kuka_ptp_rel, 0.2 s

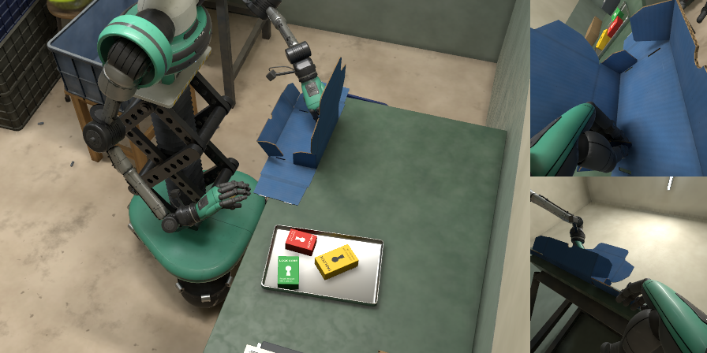R joints -24 11 14 79 144 -75 -135, 319 -230 789, 75 57 -34, 26 22 94, 67, tips 15 8 125, 21 88 125, 5 91 125, -13 90 122, -28 92 108. L joints 27 39 -46 116 31 -60 -7, 456 80 875, 28 15 -95, -56 83 -4, 0, tips 15 -38 124, 22 -50 125, 2 -49 124, -12 -48 121, -26 -47 108. Torso joints 311. Base. Camera 920 -1360 2409, -27 58 -77, 92 39 -3

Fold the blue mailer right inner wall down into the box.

R: PTP_REL {A1 3.67, A2 -0.62, A3 -0.85, A4 -2.62, A5 -0.85, A6 0.84, A7 0.09}
R: GRIP(67.5)
R: SET_thumb({thumb_x -0.1, thumb_y 0.3, thumb_z 0.1})
R: SET_index({index_x 0.0, index_y 0.1, index_z 0.0})
L: PTP_REL {A1 0.00, A2 0.03, A3 0.02, A4 -0.02, A5 0.05, A6 0.04, A7 -0.03}
